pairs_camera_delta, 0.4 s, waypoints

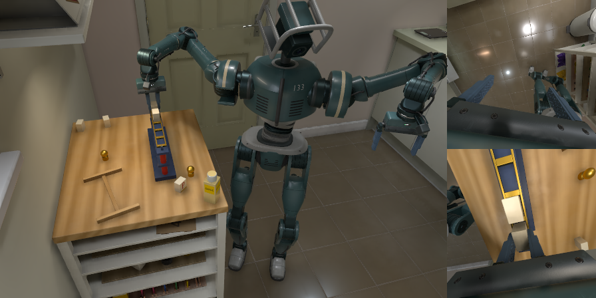R -286 -177 1363, 0 80 60, -96 16 -22, 25. L 550 -2 1064, -2 79 61, -98 -14 15, 110. Base. Camera 1845, 2 -79 -61

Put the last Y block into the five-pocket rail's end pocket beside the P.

R: position x=+0 y=+3 z=+2 rotation rx=+0.2 ry=-0.5 rz=+0.6 grip=-25 | L: position x=+0 y=+0 z=+0 | base forward=+0 left=+0 turn_left=+0.0
